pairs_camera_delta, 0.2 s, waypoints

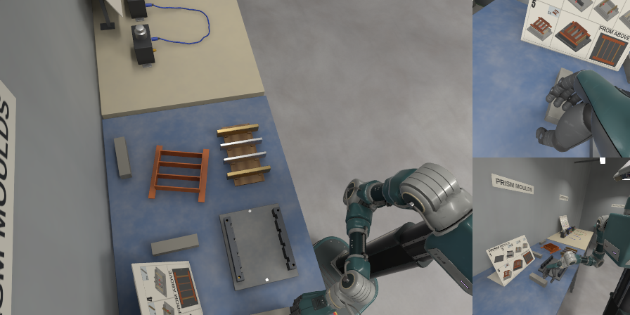R 219 502 1086, -3 67 74, -99 8 -12, 42, tips 15 18 124, 21 75 126, 4 76 125, -13 76 122, -27 78 110. Base. Camera 1294, 8 -42 -91

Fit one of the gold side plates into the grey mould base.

position x=-10 y=-26 z=+12 rotation rx=-1.3 ry=+1.5 rz=+4.1 grip=-10 thumb thumb_x=+0 thumb_y=+5 thumb_z=+0 index index_x=+0 index_y=-6 index_z=+0 middle middle_x=+0 middle_y=-5 middle_z=+0 ring ring_x=+0 ring_y=-5 ring_z=+0 little little_x=+0 little_y=-3 little_z=+0
